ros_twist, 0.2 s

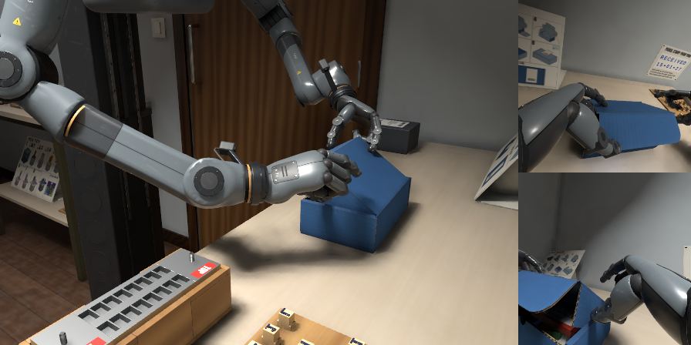R 482 -179 115, 51 66 -55, 78 -8 63, 35, tips 16 11 125, 27 82 127, 6 44 74, -13 41 66. L 478 31 126, -12 -76 -64, -99 12 4, 47, tips 17 -3 124, 27 -90 125, 6 -44 75, -13 -41 67. Base. Camera 577 -831 376, -32 88 -34, 94 33 -1

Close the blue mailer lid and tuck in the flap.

right_twist: {linear: {x: 0.071, y: -0.020, z: 0.045}, angular: {x: -0.49, y: 0.04, z: 0.50}}
right_gripper: {position: 0.069}
right_thumb: {thumb_x: -0.001, thumb_y: -0.058, thumb_z: -0.014}
right_index: {index_x: 0.004, index_y: 0.061, index_z: -0.016}
right_middle: {middle_x: 0.000, middle_y: 0.000, middle_z: 0.000}
right_ring: {ring_x: 0.000, ring_y: 0.000, ring_z: 0.000}
left_twist: {linear: {x: 0.000, y: 0.000, z: 0.000}, angular: {x: 0.00, y: 0.00, z: 0.00}}
left_gripper: {position: 0.047}
left_thumb: {thumb_x: 0.000, thumb_y: 0.000, thumb_z: 0.000}
left_index: {index_x: 0.001, index_y: 0.002, index_z: 0.005}
left_middle: {middle_x: 0.000, middle_y: 0.000, middle_z: 0.000}
left_ring: {ring_x: 0.000, ring_y: 0.000, ring_z: 0.000}
cmd_vel: {linear: {x: 0.000, y: 0.000}, angular: {z: 0.00}}
